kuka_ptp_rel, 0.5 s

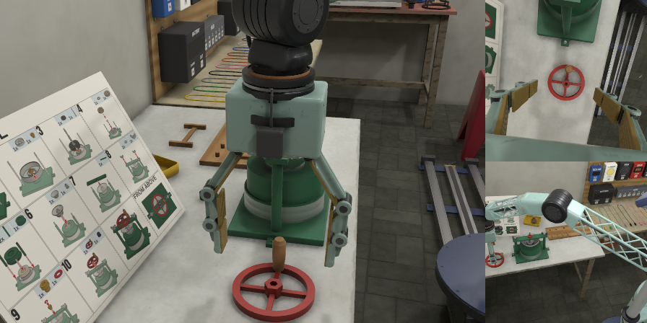R joints -54 67 54 0 59 -36, 649 839 83, 0 0 -100, -100 1 0, 146. Torso joints 145. Camera 560 1462 517, 19 -88 -43, -98 -21 -1

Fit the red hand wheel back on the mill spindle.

PTP_REL {A1 0.00, A2 3.03, A3 -0.23, A4 0.00, A5 -2.83, A6 0.00}
